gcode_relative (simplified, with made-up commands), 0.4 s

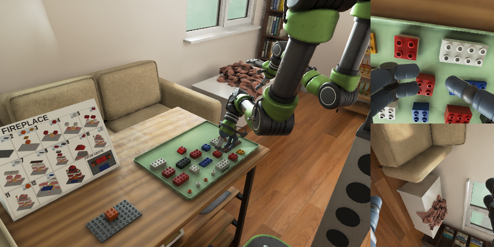R 538 -411 269, 83 -23 -50, 51 -4 86, 126, tips 0 -75 146, 12 74 147, -12 74 147. L 389 4 57, 0 0 -100, -5 100 0, 28, tips 0 23 129, 12 -22 131, -12 -22 130. Base. Camera -146 858 751, 58 -64 -50, -72 -69 4

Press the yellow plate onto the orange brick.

T2 G91 G1 X-9.6 Y-73.2 Z-5.4 A0.4 B-0.2 C0.0 S28.8
